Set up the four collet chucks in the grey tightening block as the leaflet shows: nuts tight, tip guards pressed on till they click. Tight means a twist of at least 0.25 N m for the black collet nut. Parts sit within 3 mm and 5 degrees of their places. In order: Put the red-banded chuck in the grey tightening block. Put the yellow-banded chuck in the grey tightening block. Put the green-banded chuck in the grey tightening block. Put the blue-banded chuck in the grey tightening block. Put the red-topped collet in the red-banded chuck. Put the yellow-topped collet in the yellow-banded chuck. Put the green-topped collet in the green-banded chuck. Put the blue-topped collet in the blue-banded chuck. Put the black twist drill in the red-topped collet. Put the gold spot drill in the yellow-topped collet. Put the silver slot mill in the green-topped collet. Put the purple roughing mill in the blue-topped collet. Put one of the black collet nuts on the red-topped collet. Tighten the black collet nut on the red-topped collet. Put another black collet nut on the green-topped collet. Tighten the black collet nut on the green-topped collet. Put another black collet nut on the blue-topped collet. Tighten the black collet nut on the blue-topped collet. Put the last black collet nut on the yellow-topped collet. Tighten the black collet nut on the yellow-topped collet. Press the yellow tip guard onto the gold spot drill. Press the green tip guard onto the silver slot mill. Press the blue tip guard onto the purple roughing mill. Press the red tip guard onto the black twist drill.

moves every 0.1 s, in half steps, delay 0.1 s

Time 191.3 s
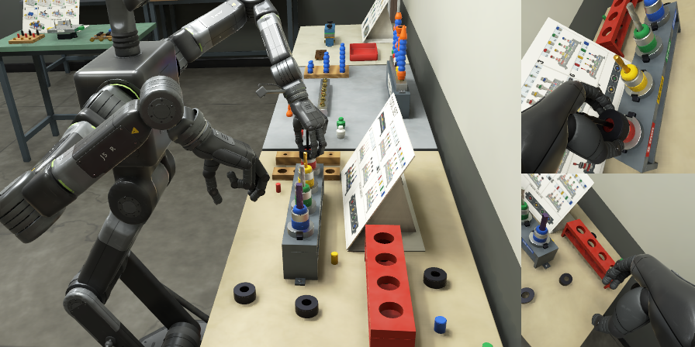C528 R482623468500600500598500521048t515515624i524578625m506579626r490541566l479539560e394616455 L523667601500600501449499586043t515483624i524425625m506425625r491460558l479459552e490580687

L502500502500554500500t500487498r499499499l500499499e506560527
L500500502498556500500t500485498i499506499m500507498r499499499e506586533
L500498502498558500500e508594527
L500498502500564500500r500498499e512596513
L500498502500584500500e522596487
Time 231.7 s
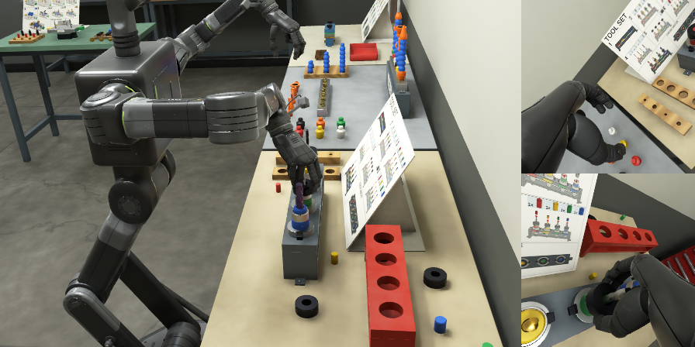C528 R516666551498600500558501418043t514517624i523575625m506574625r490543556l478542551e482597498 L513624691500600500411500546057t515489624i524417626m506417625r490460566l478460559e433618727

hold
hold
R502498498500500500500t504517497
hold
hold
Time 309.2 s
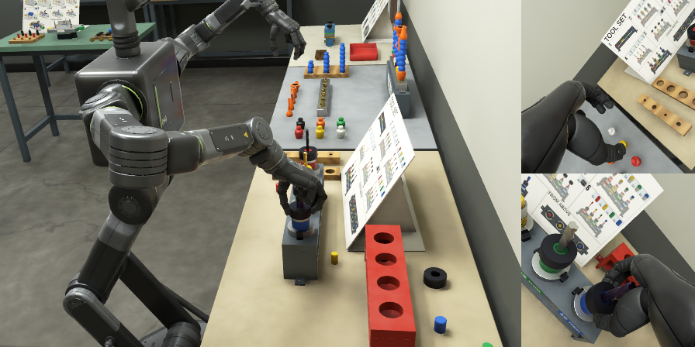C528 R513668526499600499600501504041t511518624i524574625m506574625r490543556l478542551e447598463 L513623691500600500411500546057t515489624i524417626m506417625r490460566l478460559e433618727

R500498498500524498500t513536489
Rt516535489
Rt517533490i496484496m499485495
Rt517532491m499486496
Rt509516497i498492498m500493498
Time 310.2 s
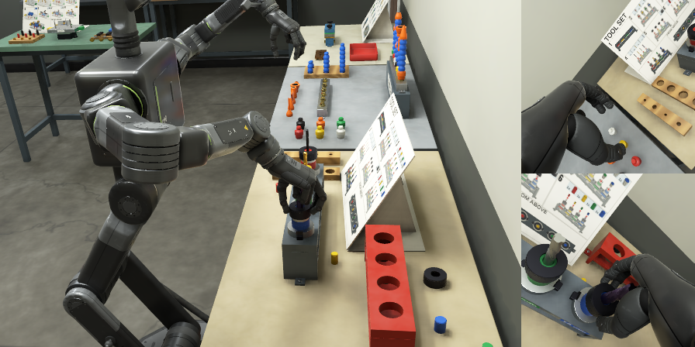C528 R513666527499600499599501489046t508515624i526575625m506576625r490543556l478542551e448598463 L513624691500600500411500546057t515489624i524417626m506417625r490460566l478460559e433618727

R500462498t503493500i499507500m500508500r500499504l501498502
R500452498t505494500m500506500l500499503
R500440498t505497500m500503500r500497504l500498506
R500428498r500499505l500499504
R500426498t502501500i499501500r500499505
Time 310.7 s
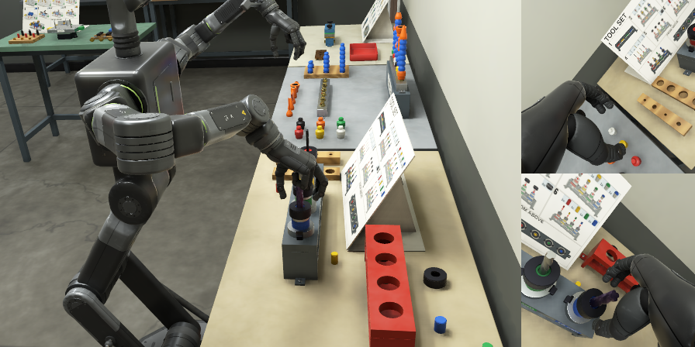C528 R513655526499600499599500489058t513509624i525582625m506583625r490540561l478540556e446592463 L513624691500600500411500546057t515489624i524417626m506417625r490460566l478460559e433618727

R500434498r500500504l501500502e491470505
R500456500
R500478500l500500502
R500494498r500500501
Rl500500501
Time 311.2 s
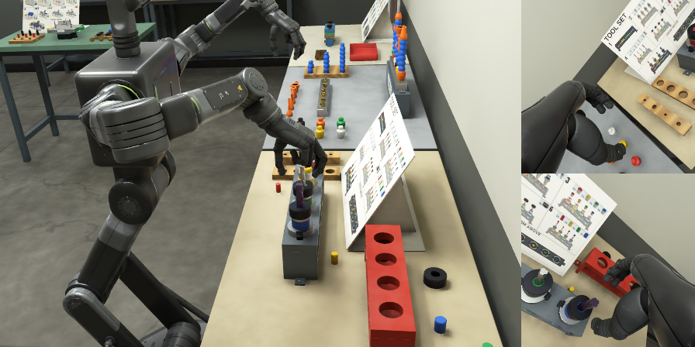C528 R513643527499600499599501489058t514510624i524583625m506583625r490540565l478539559e444588464 L513624691500600500411500546057t515489624i524417626m506417625r490460566l478460559e433618727

hold
hold
hold
B504498500
B514494500
B528487500
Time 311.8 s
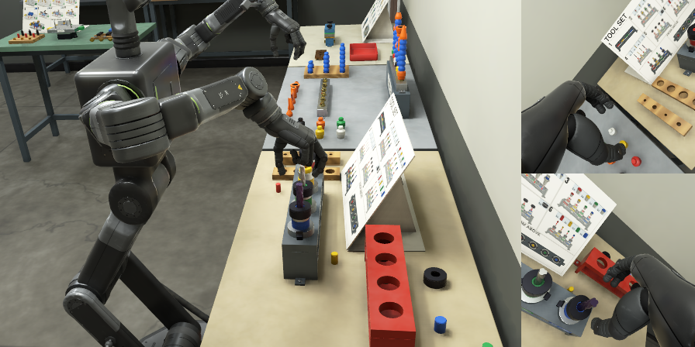C528 R515642525500600499599500489058t514510624i524583625m506583625r490540566l478539559e446588462 L515623690501600499411501546057t515489624i524417626m506417625r490460566l478460559e435618726

B541482500
B548479500
B548479500
B543480500
B533485500
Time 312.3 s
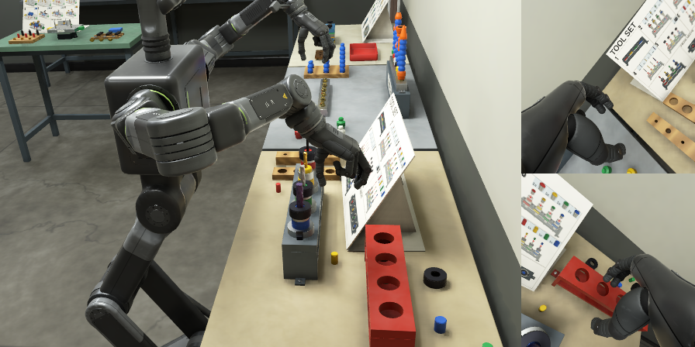C528 R539644511499600499599501489058t514510624i524583625m506583625r490540566l478539559e468588449 L539624675499600500411499546057t515489624i524417626m506417625r490460566l478460559e457618712

B518492500
hold
hold
hold
hold
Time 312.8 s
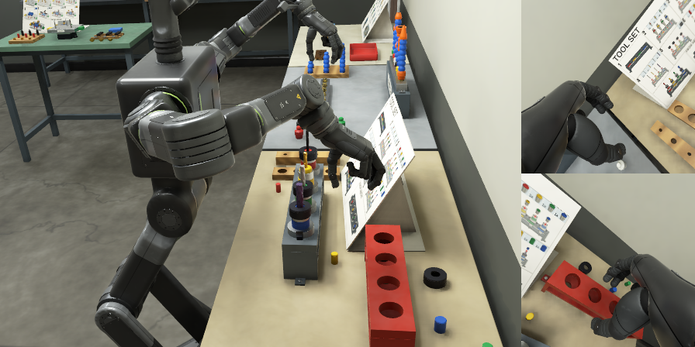C528 R540643510500600499599500489058t514510624i524583625m506583625r490540566l478539559e472588446 L540623674500600500411501546057t515489624i524417626m506417625r490460566l478460559e461619710

R509504495500500502500
hold
hold
hold
hold
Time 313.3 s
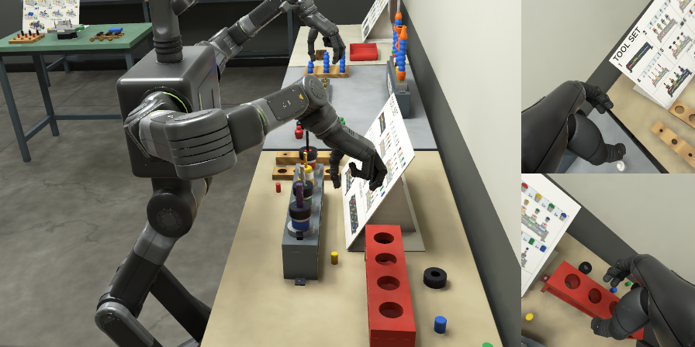C528 R541643509499600499599501489058t514510624i524583625m506583625r490540566l478539559e472588446 L541624673500600500411500546057t515489624i524417626m506417625r490460566l478460559e462618709

hold
hold
R518512496500494500500t501495500i500505500m500506500
R538526495500488500500t501493500i500507500m500508500
R559542492500482500500i500506500m500506500
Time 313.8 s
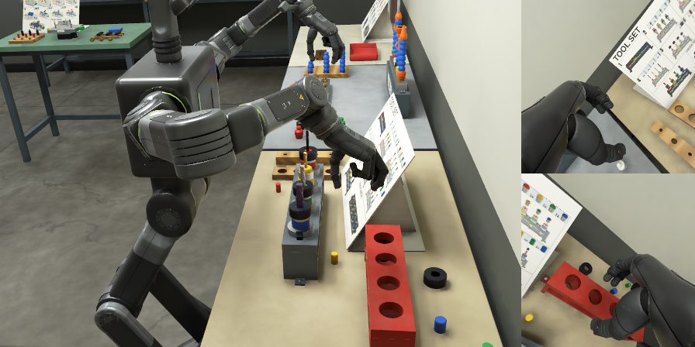C528 R544645509499600499600501493067t515506624i524587626m506588625r490540566l478539559e474589447 L541623673500600500411500546057t515489624i524417626m506417625r490460566l478460559e461618709

R574550492502478500500t500497500
R584556491502476500500
R589560490502474498500e543524521
R590560492502472498500e548522526
R590562492502472498500
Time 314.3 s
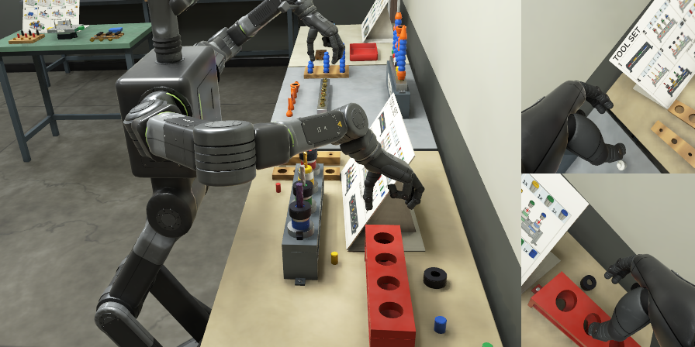C528 R564659507499600499599501513072t515503624i524590626m506590625r490540566l478539559e484595451 L541624673500600500411500546057t515489624i524417626m506417625r490460566l478460559e461618709

R588564490502474498500
R584570491502474498500
R574576492502478498500
R560584494502482498500
R542590494499486496500e534556532
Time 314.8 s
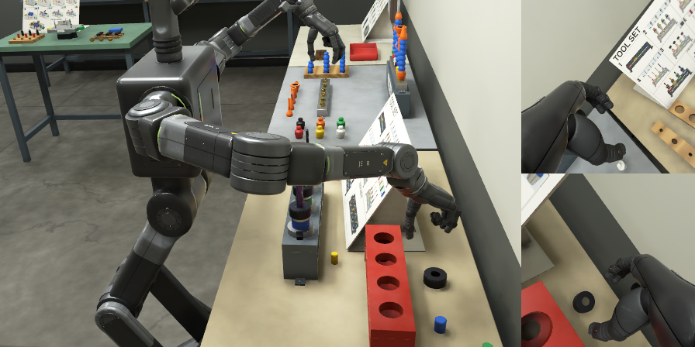C528 R584678506499600500594501533072t515503624i524590626m506590625r490540566l478539559e496606460 L541624673500600500411500546057t515489624i524417626m506417625r490460566l478460559e461618709

R528588496499490496500e528552529
R514574498e519542522
R504556497e512532515
R500530498
hold
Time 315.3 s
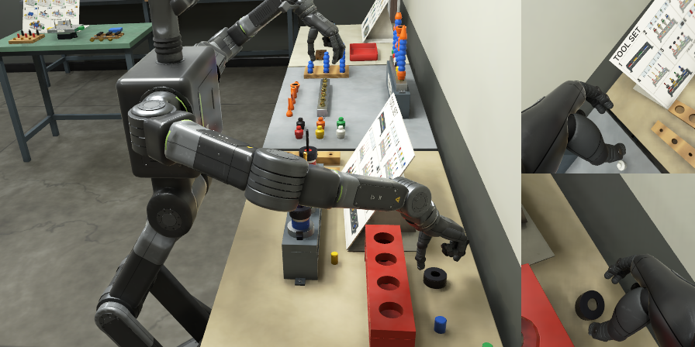C528 R588694505500600500593500537072t515503624i524590626m506590625r490540566l478539559e500616464 L541624673500600500411500546057t515489624i524417626m506417625r490460566l478460559e461618709

R498500498
hold
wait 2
R497516496t500504500i500498500m500497500
R497536496t500510500i500492500m500492500
R498548498t500513500i500489500m500488500
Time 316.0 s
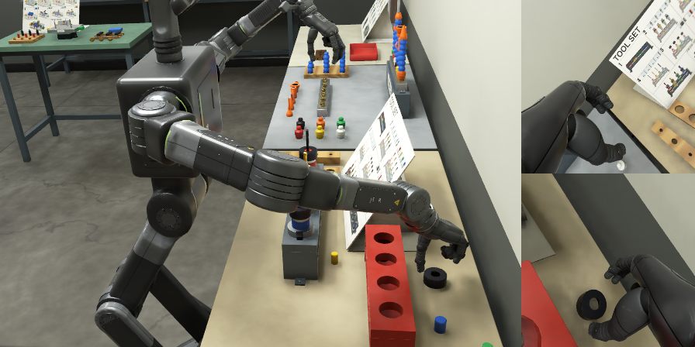C528 R588697505500600500593500537068t515505624i524589626m506588625r490540566l478539559e501618465 L541624673500600500411500546057t515489624i524417626m506417625r490460566l478460559e461618709

R498540498t500512500i500489500m500488500
R497526496t500511500i500488500m500488500
Rt500499500i500501500m500501500
Rt500504499i500500499m500500499r500500499l501500499
Rt501511498i499497499m500497498r500500497l501500497
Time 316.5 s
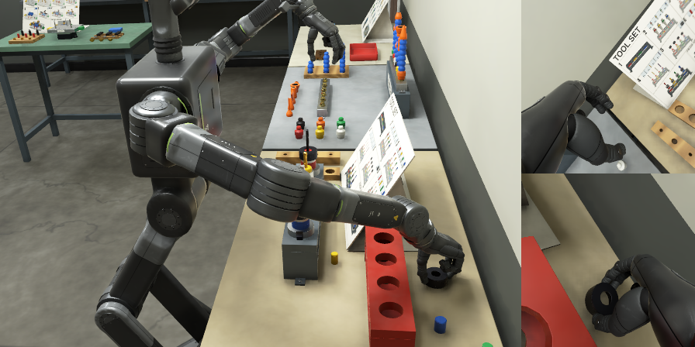C528 R588704505500600500593500537047t515516624i524578626m506577626r490540566l478539559e501622466 L541624673500600500411500546057t515489624i524417626m506417625r490460566l478460559e461618709

Rt501514498i499493499m500494498
Rr500500497l501500497
Rt501516498i499490499m500491499r500500497
Rr500500497l500500498
Rt501516497m500491498r500500497l500500498
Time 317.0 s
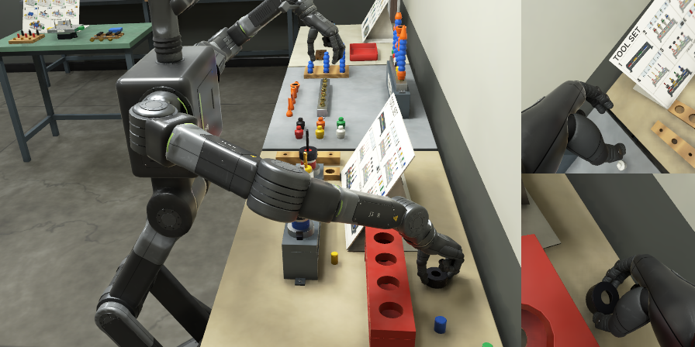C528 R587704505500600500593500537043t515518624i523577625m506576625r490540562l479539555e501622466 L541624673500600500411500546057t515489624i524417626m506417625r490460566l478460559e461618709

Rr500500497l500500498
hold
R498486498r500501498l500501498
R498462498
R498430500e496458486
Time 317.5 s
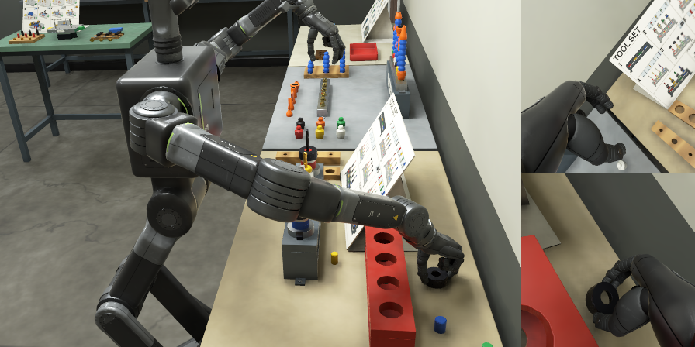C528 R587701505500600500593500537043t515518624i523576625m506575625r490541558l479540552e501620465 L541624673500600500411500546057t515489624i524417626m506417625r490460566l478460559e461618709

R492402503502498500500r499501499l500501499e489444479
R481390509e478438473
R464386515500494500500e472438469 Le498496500
R447398525500492502500i500491499r500501499e466440468
R430410533500488502500
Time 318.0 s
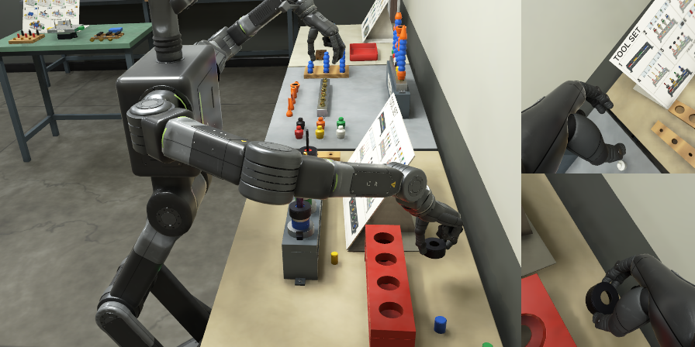C528 R583679507501600500592499539043t515518624i523576625m506575625r490541557l478541551e495605459 L541624673500600500411500546057t515489624i524417626m506417625r490460566l478460559e461618710

R418430539500488502500
R416448539500488500500
R424468536500488502500
R437478530500490502500e478484485
R440482532500488502500e483482490
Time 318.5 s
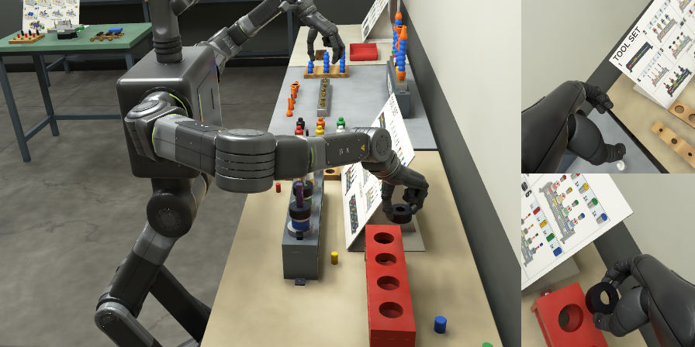C528 R565665517500600500588500548043t515518624i524576626m506575625r490542556l478541551e487599453 L541623673500600500411500546057t515489624i524417626m506417625r490460566l478460559e461618710

R429480542502486500500
R419476555502482500500
R414468566500478502500
R415462574500474502500
R420460581500470502500e512474513
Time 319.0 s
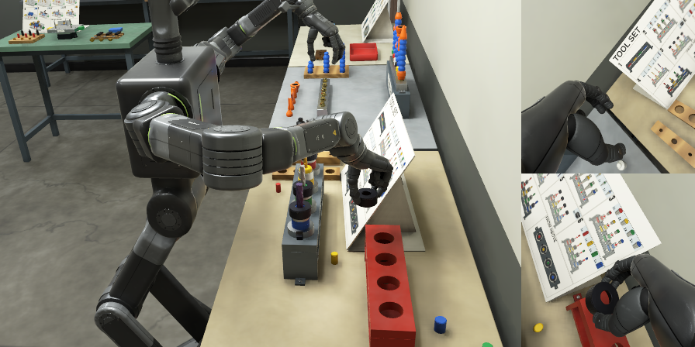C528 R547659530500600500580500560043t515518624i524576626m506575625r490542556l478541551e484595451 L541623673500600500411500546057t515489624i524417626m506417625r490460566l478460559e461618710

R429456586500468500500e524466525
R437454589500466500500e533464536
R446452592500464502500e540466545
R450450595500462502500e545466553
R454446597502464500500e546466560
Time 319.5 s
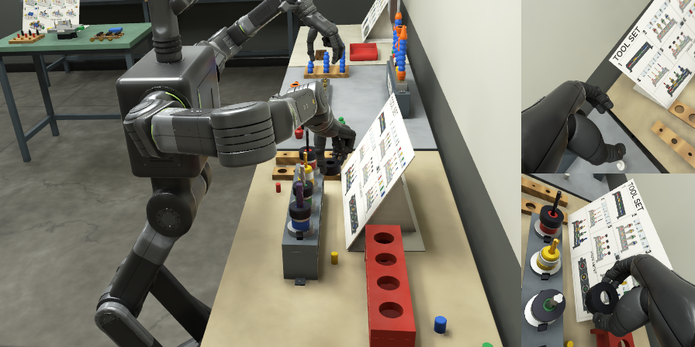C528 R530649552500600499559500581043t515518624i524576626m506575625r490542556l478541551e492587460 L541624673500600500411500546057t515489624i524417626m506417625r490460566l478460559e461618710

R456448597502464500500e547468564
R459464586502466502500e543476563
R465490573500470502500e542492557
R476520550500480500500
R487540526502490500500
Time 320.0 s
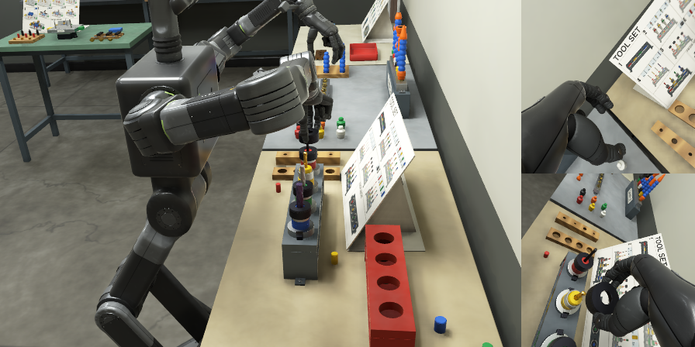C528 R520642575500600499533501594043t515518624i524576626m506575625r490542556l478541551e503583475 L541624674500600500411500546057t515489624i524417626m506417625r490460566l478460559e461618710

R495540507502496500500
R496522499
hold
Rt502517497i498491498r500501500
R500498500
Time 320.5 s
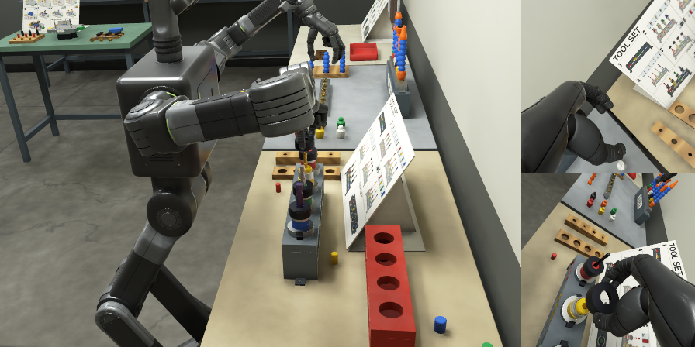C528 R520648576500600500531500595043t515518624i524576626m506575625r490542556l478541551e505585476 L541623673500600500411500546057t515489624i524417626m506417625r490460566l478460559e461618710

R502502500
R502520498
R503542496500500502500
R501562496e513530506
R501568496e513530508
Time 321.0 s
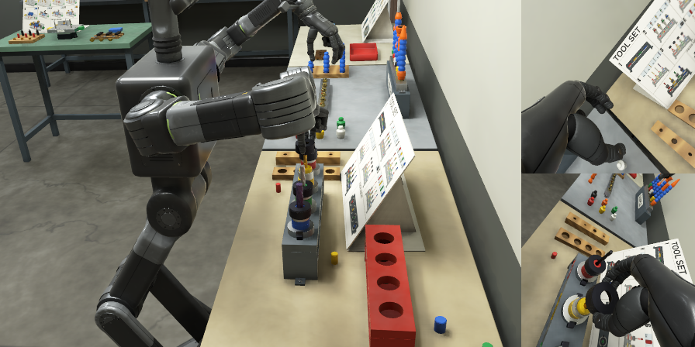C528 R520653576499600500531500595043t515518624i524576625m506575625r490543556l478541551e506590476 L541624673500600500411500546057t515489624i524417626m506417625r490460566l478460559e461618710

R498558498e513532508
R498540498e509524505
R498528498
R499518496
R500508498
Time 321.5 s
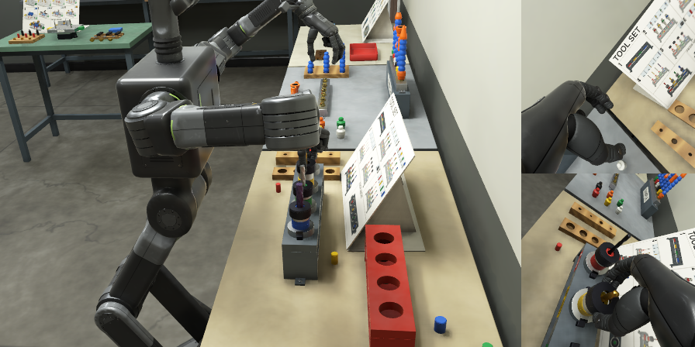C528 R520666576499600500531501595043t516518624i523576625m506574625r490543556l478541551e508595477 L541624673500600500411500546057t515489624i524417626m506417625r490460566l478460559e462618710

hold
hold
Rm500494499
hold
R500498498
hold
hold
hold
R500498498
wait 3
R500500498t500517497
R502502498500504500500t500515497i500492499
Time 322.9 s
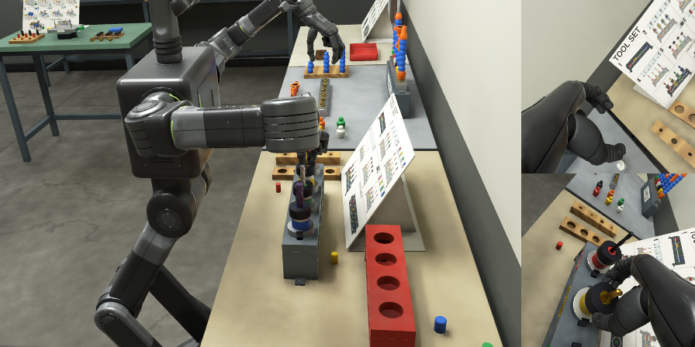C528 R520666576499600500531500595043t516518624i523576625m506574625r490543556l478541551e508595477 L541624673500600500411500546057t515489624i524417626m506417625r490460566l478460559e462618710

R502502498500522500500t500514497i500493499m500495499
R500502498498544500500
R500502498498574500500e517544520
R502500498500596498500
R504500497502612498500t502515498
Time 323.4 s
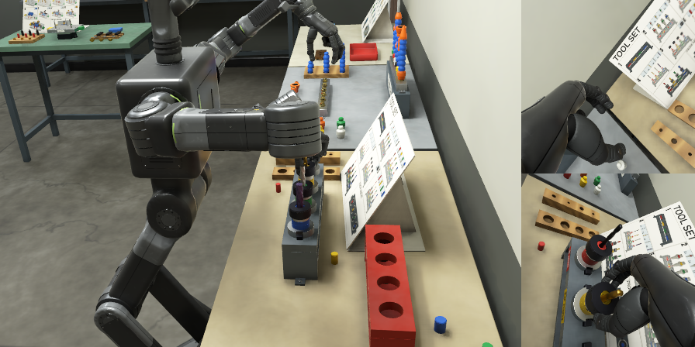C528 R520666576499600499569502572042t514518624i525575625m506574625r490543556l478541551e511602480 L541624673500600500411500546057t515489624i524417626m506417625r490460566l478460559e462619710

R504500499500616498500t503515498i498493499m500494499
R504500499500622498500e542510620
R504500499498622498500m500495499e535498627
R504500497498622498500i499495499m500496499e523482626
R504500497498622498500t504515498e514500617
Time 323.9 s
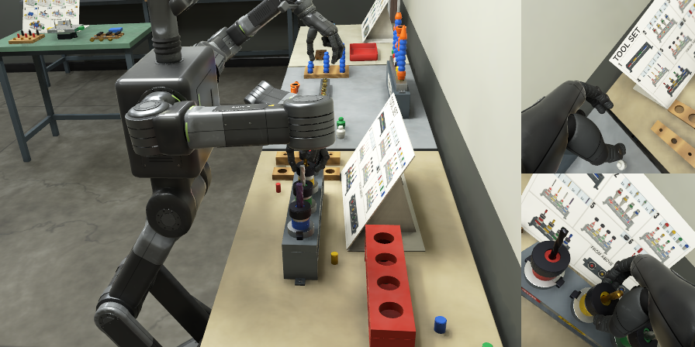C528 R520666576498600500598502481042t513517624i523574625m506573625r490543556l478541551e519603506 L541623673500600500411500546057t515489624i524417626m506417625r490460566l478460559e461618710

R504500497498622498500m500497500e509520598
R504500497498618498500t505514498i500496500e501510581
R504498497498584498500t506514498m500497499e498494559
R506498497498542498500
Rt506513498i499496499
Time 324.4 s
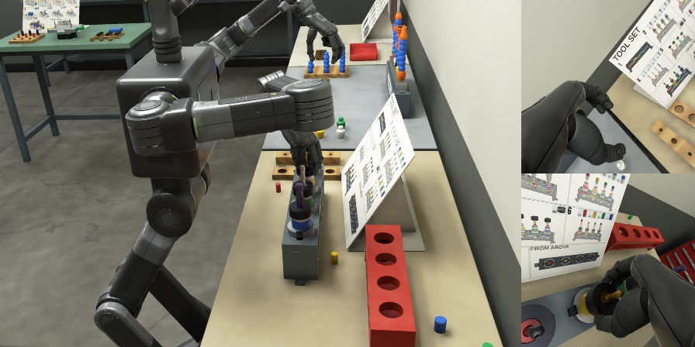C528 R519666576499600500556500417043t513517624i524575625m506574625r490543556l478541551e520604522 L541624673500600500411500546057t515489624i524417626m506417625r490460566l478460559e462618710

hold
Rt507512498m500497499
R502498498500500500500
hold
hold
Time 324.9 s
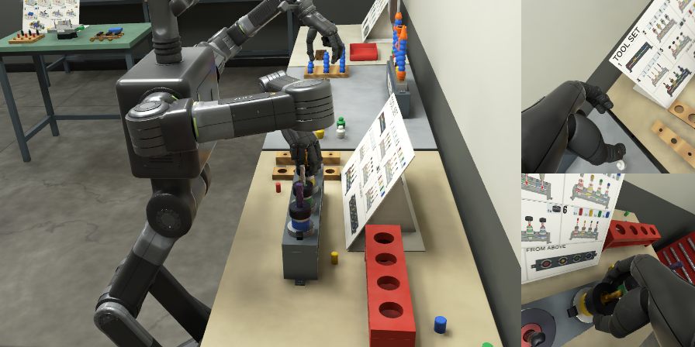C528 R519666576499600500556501417043t515517624i523575625m506574625r490543556l478541551e520604522 L541623673500600500411500546057t515489624i524417626m506417625r490460566l478460559e462618710

Rt504513499
Rt503509499i500497500m500498500
R506500497t501503500i500499500m500499500
R508500497500494498500t500499500i500501500m500501500
R508500497500476498500t500499500i500501500m500501500
R506500497500452500500t501499500i500502500m500502500
R501500496502420500500t501499500i500502500m500502500e500490454
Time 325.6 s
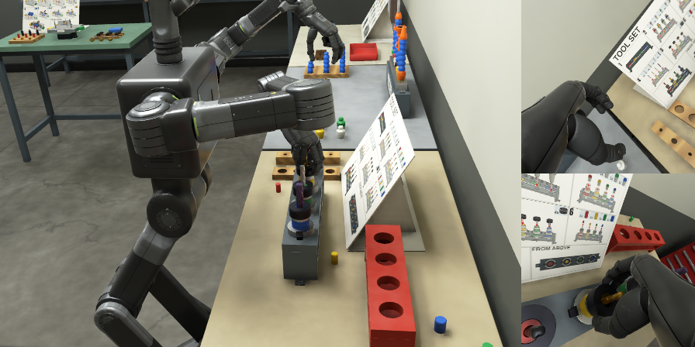C528 R520667576499600500568500427048t515513624i523577625m506575626r490543556l478541551e520603520 L541624674500600500411500546057t515489624i524417626m506417625r490460566l478460559e462618710

R499500496502396500500e498492428
R499498496502382500500
R500498498500380500500
R500496498500378500500e475478390
R500498498502378500500t499502499
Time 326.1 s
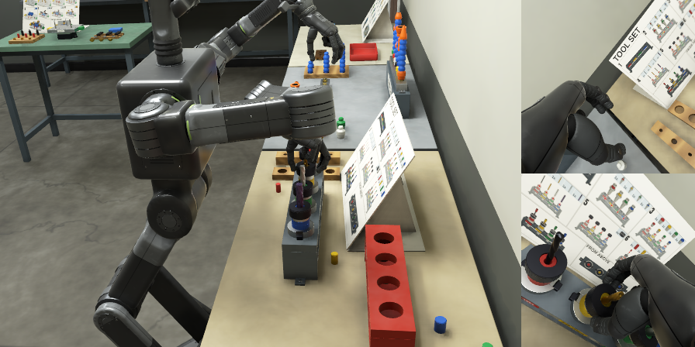C528 R520667576499600499597501524050t516512624i523578625m506577626r490543556l478541551e517599498 L541623673500600500411500546057t515489624i524417626m506417625r490460566l478460559e462619710

R500498500502382500500e462486394
R498500498502388500500t499501500
R498496498502402502500m500502500r500499502l500499501
R498496498504416501500t500501501i500501500r500498504l501498503e477474463
R500496500504426501500t500501500r500499504
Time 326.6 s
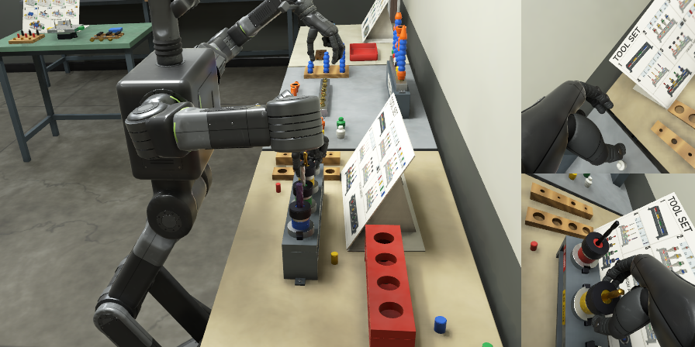C528 R520667576499600498552502586050t515513624i523578625m506579626r490542558l478540552e509595479 L541623673500600500411500546057t515489624i524417626m506417625r490460566l478460559e462619710

R502498500502430502500r500500502
R502498500502434500500r500500502l500500501e500508498
R502498500502434500500l500500502
R499498496502432500500r500499503l500500503
R497498496502424502500r500500502
